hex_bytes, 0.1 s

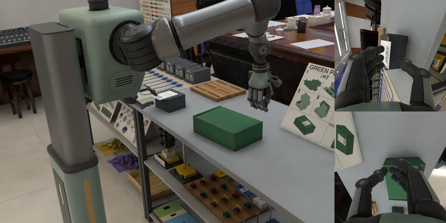R 328 567 1368, 8 99 6, -80 10 -59, 1, tips 0 -15 145, 23 7 147, 0 4 147, -23 9 147. L -122 657 1775, 89 33 32, -27 94 -21, 29, tips 0 25 145, 23 -22 146, 0 -22 147, -23 -22 147. Base. Camera 738, -3 38 92, 100 7 0

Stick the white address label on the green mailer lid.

800800800800800800FEE800815800800800800800800800800800800800800800800800800C3C800800800800800800800800800800800800800800800
